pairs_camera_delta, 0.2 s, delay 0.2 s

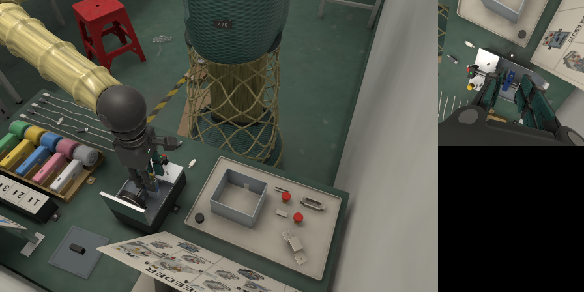R -167 72 767, 4 61 79, -29 77 -57, 34. Base. Camera 815, -4 -61 -79

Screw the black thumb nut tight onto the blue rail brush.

position x=+88 y=+43 z=+5 rotation rx=-1.1 ry=-21.9 rz=-28.3 grip=+1 | base forward=+0 left=+0 turn_left=+0.0
